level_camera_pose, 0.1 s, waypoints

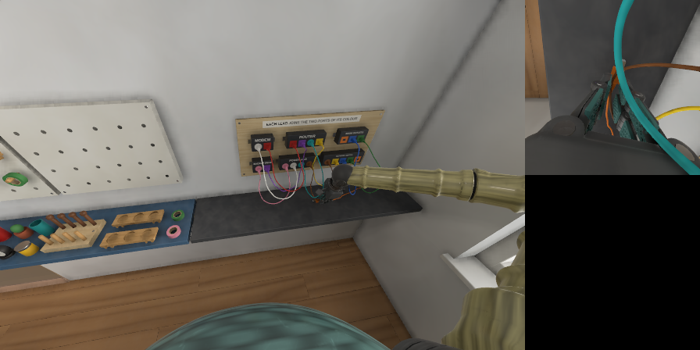R 307 662 591, -4 95 31, -6 -31 95, 15. Base. Camera 1435, 0 65 76, 100 0 0
R577665398496595531494469595015 B500500500

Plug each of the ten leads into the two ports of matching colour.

R584662369501597524509476597000 B501500502
